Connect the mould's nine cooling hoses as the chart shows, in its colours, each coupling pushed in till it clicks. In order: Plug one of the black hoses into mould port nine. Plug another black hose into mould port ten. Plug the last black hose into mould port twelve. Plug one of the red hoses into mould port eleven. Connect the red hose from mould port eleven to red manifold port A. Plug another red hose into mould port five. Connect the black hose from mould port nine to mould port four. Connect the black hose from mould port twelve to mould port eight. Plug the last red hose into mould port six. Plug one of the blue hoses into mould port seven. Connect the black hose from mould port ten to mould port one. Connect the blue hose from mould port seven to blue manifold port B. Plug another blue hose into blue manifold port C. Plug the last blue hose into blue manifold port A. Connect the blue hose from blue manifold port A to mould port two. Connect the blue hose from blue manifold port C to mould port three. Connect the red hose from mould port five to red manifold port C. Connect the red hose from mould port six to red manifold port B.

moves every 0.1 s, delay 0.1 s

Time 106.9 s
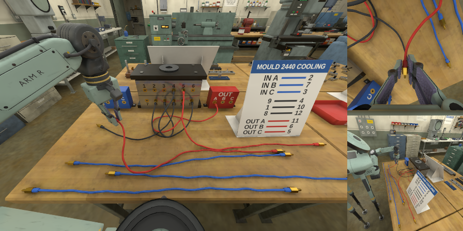C541 R448574330499600500440499420014e414541249 E486541

R551493520501517499500e511491539
R550493520501517499500e514491539
R550493520500518500500e516492541
R550494519500518500500e519493541
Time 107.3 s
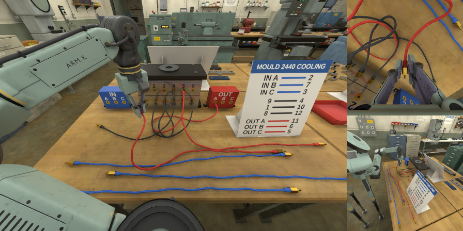C541 R469571338500600500422500438014e419537265 E486541

R551494520501518499500e522493541
R550494519501517499500e523496541
R551493519501517500500e525506549
R550494520500517500500e529508549
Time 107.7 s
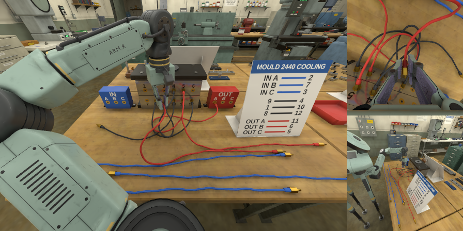C541 R491568346500600500408500461014e428534284 E486541

R550494520500517500500e534502542
R551493520501518500500e538497536
R549494520501517500500e539497532
R541499521501514499500e534501527
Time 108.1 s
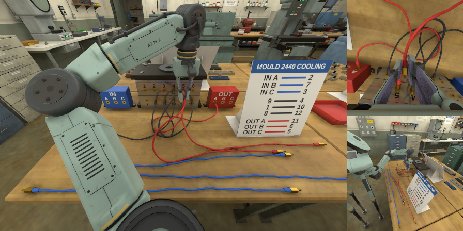C541 R513565355499600500401499486014e443535303 E486541

R531505523501511499500e527504522
R518511523
R506514520501502500500
R500510513
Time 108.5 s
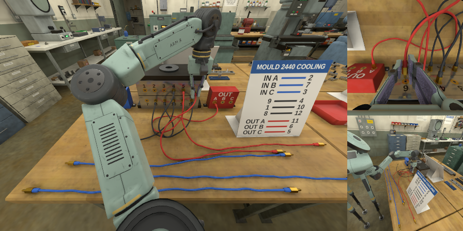C541 R524568364500600500400500499014e456536313 E486541

hold
hold
R500500499500500500500
R500500500
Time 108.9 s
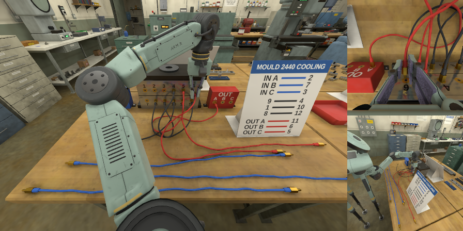C541 R524569367500600501400500499014e456538315 E486541

hold
R499500501
R498501503499500500500
R497501506
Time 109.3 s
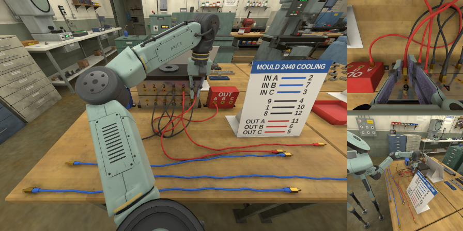C541 R524570367500600500400500500014e456538315 E486541

R498501508
R500500508
R500500509
R499500510
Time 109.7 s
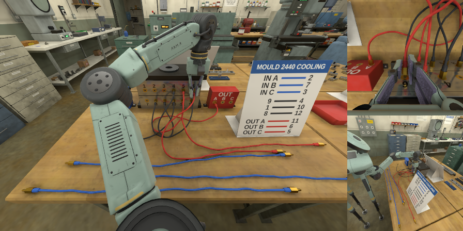C541 R524570370500600499400500500014e458539316 E486541

R500500511
R500500510
R500500512
R500501512
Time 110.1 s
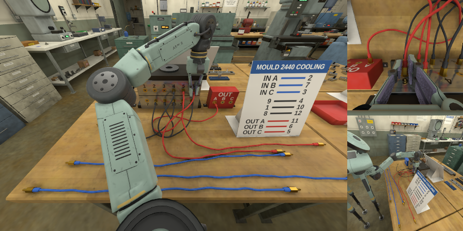C541 R524570373500600498400500500014e460540318 E486541

hold
R499500506
R499500502
R499500500
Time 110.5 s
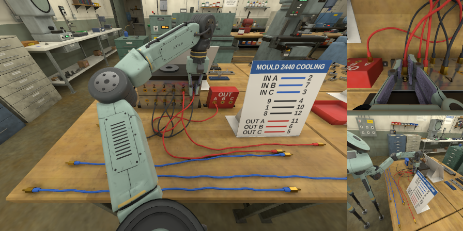C541 R523570373500600498400500500014e461540318 E486541

R500500498
Re498497497
hold
hold
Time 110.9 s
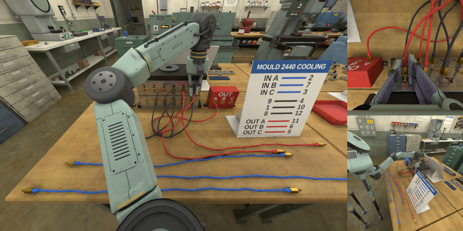C541 R524570373500600500400500499014e459539317 E486541

R499500498500500500512
hold
hold
hold
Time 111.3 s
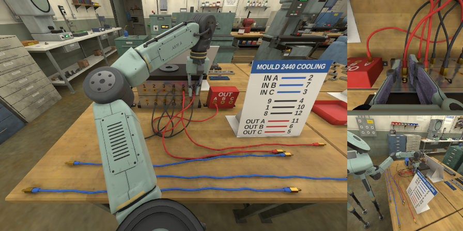C541 R523570372500600500400500499023e459539317 E486541

R501498499
R501490491
R501481481500501500500
R504475469500504500500
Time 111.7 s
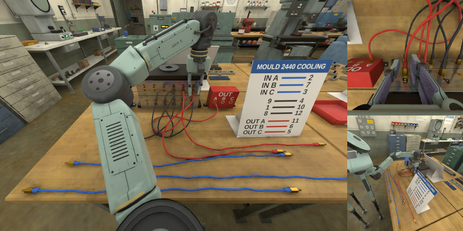C541 R524567370500600500400500500026e459538316 E486541

R509476460500508499500e493486487
R515484454501513499500e492489488
R520493453501517499500e494496493
R522498454500519499500e497500498
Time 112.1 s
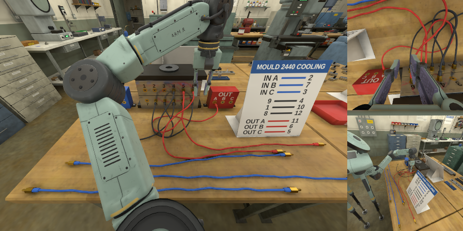C541 R528559352501600502401501514026e456533311 E486541

R522500454500520499500e499501500
R522500455501520498500e501501502
R522500454501520498500e504502504
R523501455500519499500e508501505
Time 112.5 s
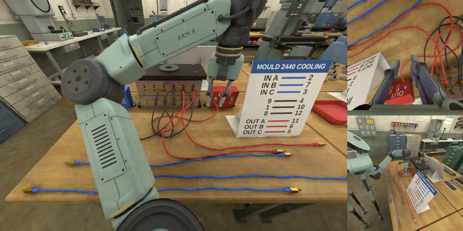C541 R538558333504600503409502542026e455533310 E486541

R524502456500520499500e512500507
R527503460500520498500e516500509
R530505465500520498500
R533509472501520498500
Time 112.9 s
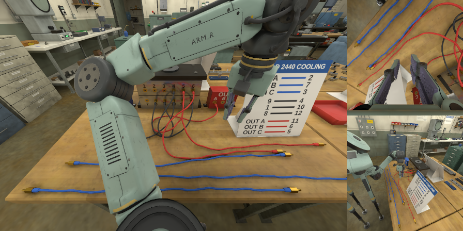C541 R548559315506600503425502566026e460532313 E486541

R537511478501520498500
R540514485501519498500e541516523
R545517490501520498500e547520525
R548520496501519498500
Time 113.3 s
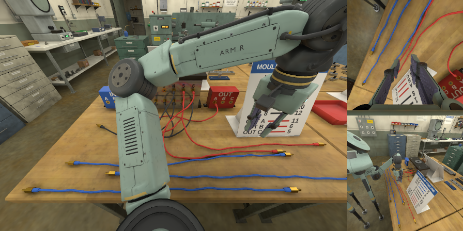C541 R565564307509600503447502585026e474535320 E486541

R550521500501519498500
R551522501501520498500
R550522502502519498500e543512506
R549523502502519498500e540512503
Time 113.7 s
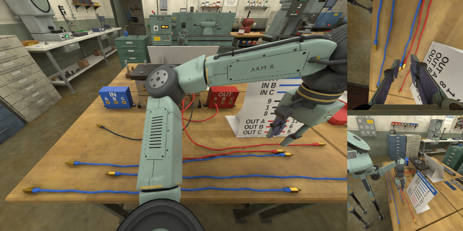C541 R586574306511599501474502597026e494542327 E486541

R546524501502518498500
R530525501501511498500
R514525501501505498500
R504516502
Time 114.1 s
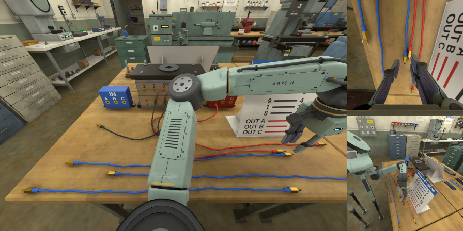C541 R602584307513599500495500600026e509548328 E486541

hold
R500500500500500500500
hold
R501500500
R510503500500501503500
